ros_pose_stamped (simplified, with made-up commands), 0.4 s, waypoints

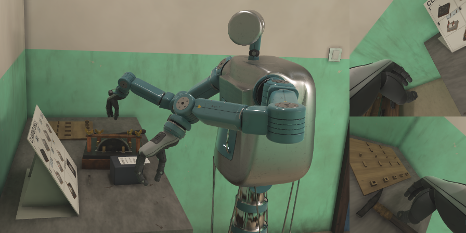R 506 -634 950, 1 0 -100, 39 -92 1, 42, tips 15 18 124, 21 75 126, 4 75 125. L 459 360 1041, 0 1 -100, -93 -38 0, 26, tips 15 -26 124, 21 -67 125, 4 -68 125. Base. Camera 640 1513 1535, -20 -95 -26, -98 19 6
right_pose: {position: {x: 0.5062, y: -0.6345, z: 0.9501}, orientation: {x: 0.980, y: 0.201, z: 0.002, w: 0.003}}
right_gripper: {position: 0.0420}
right_thumb: {thumb_x: 0.0146, thumb_y: 0.0182, thumb_z: 0.1239}
right_index: {index_x: 0.0213, index_y: 0.0752, index_z: 0.1257}
right_middle: {middle_x: 0.0042, middle_y: 0.0751, middle_z: 0.1255}
left_pose: {position: {x: 0.4587, y: 0.3604, z: 1.0408}, orientation: {x: -0.829, y: 0.559, z: 0.005, w: 0.004}}
left_gripper: {position: 0.0263}
left_thumb: {thumb_x: 0.0150, thumb_y: -0.0262, thumb_z: 0.1242}
left_index: {index_x: 0.0215, index_y: -0.0673, index_z: 0.1252}
left_middle: {middle_x: 0.0044, middle_y: -0.0678, middle_z: 0.1254}
base: {forward: 0.0000, left: 0.0000, turn_left: 0.000}

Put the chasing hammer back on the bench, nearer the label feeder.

right_pose: {position: {x: 0.5062, y: -0.6355, z: 0.9494}, orientation: {x: 0.979, y: 0.201, z: 0.004, w: 0.002}}
right_gripper: {position: 0.0418}
right_thumb: {thumb_x: 0.0147, thumb_y: 0.0179, thumb_z: 0.1239}
right_index: {index_x: 0.0213, index_y: 0.0753, index_z: 0.1257}
right_middle: {middle_x: 0.0042, middle_y: 0.0752, middle_z: 0.1254}
left_pose: {position: {x: 0.4588, y: 0.3591, z: 1.0413}, orientation: {x: -0.830, y: 0.558, z: 0.005, w: 0.004}}
left_gripper: {position: 0.0260}
left_thumb: {thumb_x: 0.0154, thumb_y: -0.0266, thumb_z: 0.1239}
left_index: {index_x: 0.0214, index_y: -0.0672, index_z: 0.1252}
base: {forward: -0.0011, left: 0.0028, turn_left: 0.021}
